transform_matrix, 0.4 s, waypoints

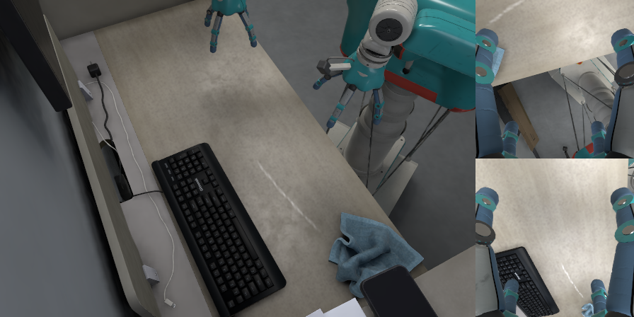R 392 -405 988, 2 4 -100, -3 100 4, 126, tips 0 -73 123, 72 0 123, 0 72 123, -72 0 123. L 449 -48 1020, 8 -9 -99, 2 -100 9, 126, tips 0 73 123, 73 0 123, 0 -73 123, -73 0 123. Camera 1003 77 1642, -42 -31 -85, -60 80 0
right matrix: -0.999 -0.035 0.019 0.392 -0.034 0.999 0.037 -0.405 -0.020 0.036 -0.999 0.988; gripper: 0.126; thumb: 0.000 -0.073 0.123; index: 0.072 0.000 0.123; middle: 0.000 0.072 0.123; ring: -0.072 0.000 0.123
left matrix: 0.997 0.017 0.076 0.449 0.023 -0.996 -0.088 -0.048 0.075 0.089 -0.993 1.020; gripper: 0.126; thumb: 0.000 0.073 0.123; index: 0.073 0.000 0.123; middle: 0.000 -0.073 0.123; ring: -0.073 0.000 0.123

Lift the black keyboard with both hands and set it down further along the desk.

right matrix: -0.981 -0.169 0.095 0.485 -0.151 0.974 0.168 -0.393 -0.121 0.150 -0.981 0.975
left matrix: 0.933 0.013 0.358 0.564 0.164 -0.905 -0.393 -0.040 0.319 0.426 -0.847 1.008
